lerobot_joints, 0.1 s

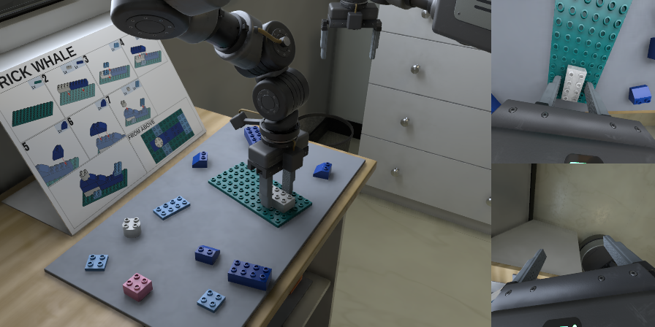R joints 35 -4 -3 67 -6 -102 46, 619 -204 126, 0 0 -100, -59 -81 0, 110. L joints 66 29 -119 106 -55 -30 -9, 361 216 33, 0 0 -100, 16 -99 0, 46. Torso joints 866. Base. Camera -245 713 637, 68 -47 -56, -57 -82 0
{"right_j1.pos": 35.1, "right_j2.pos": -3.6, "right_j3.pos": -2.7, "right_j4.pos": 66.8, "right_j5.pos": -6.3, "right_j6.pos": -102.3, "right_j7.pos": 46.3, "right_grip.pos": 100, "left_j1.pos": 66.4, "left_j2.pos": 29.2, "left_j3.pos": -118.9, "left_j4.pos": 105.7, "left_j5.pos": -55.0, "left_j6.pos": -29.9, "left_j7.pos": -8.7, "left_grip.pos": 42, "t1.pos": 865.6, "forward.pos": 0.0, "left.pos": 0.0, "turn_left.pos": 0.0}

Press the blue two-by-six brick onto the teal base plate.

{"right_j1.pos": 35.0, "right_j2.pos": -3.6, "right_j3.pos": -2.7, "right_j4.pos": 66.9, "right_j5.pos": -6.3, "right_j6.pos": -102.3, "right_j7.pos": 46.3, "right_grip.pos": 100, "left_j1.pos": 68.0, "left_j2.pos": 29.5, "left_j3.pos": -118.4, "left_j4.pos": 108.0, "left_j5.pos": -57.0, "left_j6.pos": -29.6, "left_j7.pos": -6.5, "left_grip.pos": 42, "t1.pos": 865.6, "forward.pos": 0.0, "left.pos": 0.0, "turn_left.pos": 0.0}
